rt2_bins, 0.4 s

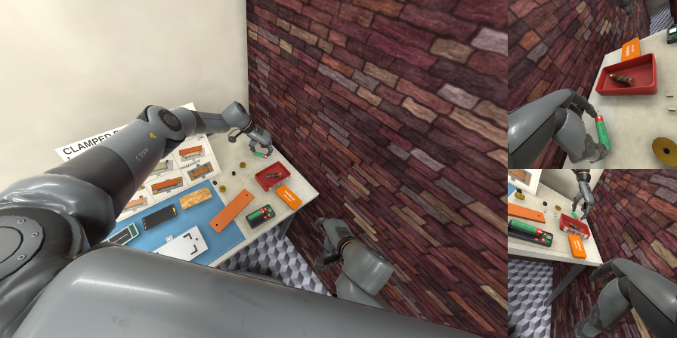R 319 -173 876, 1 0 -100, 99 15 1, 53, tips 16 -1 124, 28 93 125, 6 44 75, -13 40 67. L 653 94 853, 9 0 -100, -4 100 0, 32, tips 17 -12 124, 26 -78 125, 6 -44 75, -13 -40 66. Base. Head 12 56. Camera 119 15 1506, 55 12 -83, 21 -98 0

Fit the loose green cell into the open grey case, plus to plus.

0 128 128 128 128 128 128 116 128 128 128 128 128 128 128 128 128 128 128 128 128 128 128 128 128 128 217 128 127 128 127 131 128 128 128 128 128 128 128 128 128 128 128 128
